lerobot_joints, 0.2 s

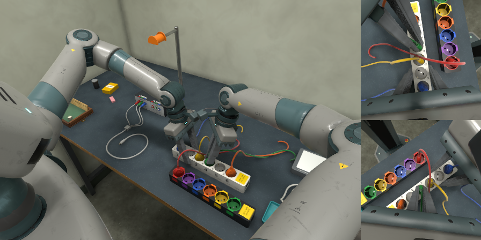R joints 99 11 -103 92 -67 72 -68, 535 70 860, -22 15 -96, 59 81 -1, 12. L joints 108 42 -120 121 95 -53 -8, 523 148 829, 4 -26 -97, -99 -15 0, 50. Torso joints 603. Camera 113 -271 1490, 51 58 -64, 71 -70 -7
{"right_j1.pos": 98.8, "right_j2.pos": 10.8, "right_j3.pos": -103.4, "right_j4.pos": 91.6, "right_j5.pos": -66.6, "right_j6.pos": 72.2, "right_j7.pos": -68.5, "right_grip.pos": 10, "left_j1.pos": 107.8, "left_j2.pos": 42.2, "left_j3.pos": -120.0, "left_j4.pos": 120.9, "left_j5.pos": 94.5, "left_j6.pos": -53.2, "left_j7.pos": -7.9, "left_grip.pos": 39, "t1.pos": 603.3}

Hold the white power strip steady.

{"right_j1.pos": 99.1, "right_j2.pos": 10.8, "right_j3.pos": -103.3, "right_j4.pos": 92.0, "right_j5.pos": -66.8, "right_j6.pos": 72.0, "right_j7.pos": -68.2, "right_grip.pos": 0, "left_j1.pos": 107.7, "left_j2.pos": 42.2, "left_j3.pos": -120.1, "left_j4.pos": 120.8, "left_j5.pos": 94.5, "left_j6.pos": -53.2, "left_j7.pos": -8.0, "left_grip.pos": 31, "t1.pos": 603.4}
